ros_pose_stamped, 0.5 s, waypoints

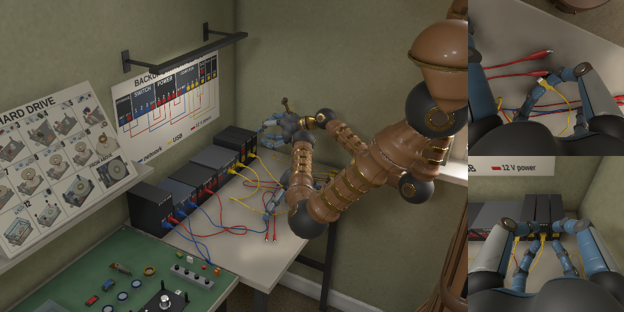R 762 -307 168, 89 -1 -45, -32 -70 -63, 42, tips 0 -31 179, 31 0 179, 0 31 179, -31 0 179. L 522 -100 0, 2 4 -100, -89 45 0, 10, tips 0 15 161, 146 0 157, 0 -14 161, -135 0 167. Base. Camera -11 1209 1011, 45 -74 -49, -85 -52 0
right_pose: {position: {x: 0.7624, y: -0.3073, z: 0.1678}, orientation: {x: -0.784, y: 0.329, z: -0.487, w: 0.199}}
right_gripper: {position: 0.0423}
right_thumb: {thumb_x: 0.0000, thumb_y: -0.0309, thumb_z: 0.1790}
right_index: {index_x: 0.0312, index_y: 0.0000, index_z: 0.1791}
right_middle: {middle_x: 0.0001, middle_y: 0.0310, middle_z: 0.1787}
right_ring: {ring_x: -0.0309, ring_y: 0.0004, ring_z: 0.1786}
left_pose: {position: {x: 0.5219, y: -0.1000, z: 0.0005}, orientation: {x: -0.526, y: 0.850, z: 0.013, w: 0.021}}
left_gripper: {position: 0.0102}
left_thumb: {thumb_x: 0.0000, thumb_y: 0.0153, thumb_z: 0.1615}
left_index: {index_x: 0.1460, index_y: 0.0000, index_z: 0.1572}
left_middle: {middle_x: -0.0002, middle_y: -0.0145, middle_z: 0.1613}
left_ring: {ring_x: -0.1348, ring_y: 0.0002, ring_z: 0.1669}
base: {forward: 0.0000, left: 0.0000, turn_left: 0.000}

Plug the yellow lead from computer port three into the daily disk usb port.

right_pose: {position: {x: 0.7624, y: -0.3072, z: 0.1677}, orientation: {x: -0.784, y: 0.329, z: -0.487, w: 0.199}}
right_gripper: {position: 0.0425}
right_thumb: {thumb_x: 0.0000, thumb_y: -0.0306, thumb_z: 0.1791}
right_index: {index_x: 0.0313, index_y: 0.0000, index_z: 0.1791}
right_middle: {middle_x: 0.0001, middle_y: 0.0312, middle_z: 0.1787}
right_ring: {ring_x: -0.0306, ring_y: 0.0004, ring_z: 0.1786}
left_pose: {position: {x: 0.5292, y: -0.0910, z: 0.0427}, orientation: {x: -0.560, y: 0.827, z: 0.046, w: 0.003}}
left_gripper: {position: 0.0000}
left_thumb: {thumb_x: 0.0000, thumb_y: 0.0038, thumb_z: 0.1530}
left_index: {index_x: 0.1308, index_y: 0.0001, index_z: 0.1686}
left_middle: {middle_x: -0.0003, middle_y: 0.0030, middle_z: 0.1478}
left_ring: {ring_x: -0.1221, ring_y: 0.0003, ring_z: 0.1741}
base: {forward: 0.0002, left: 0.0000, turn_left: 0.000}
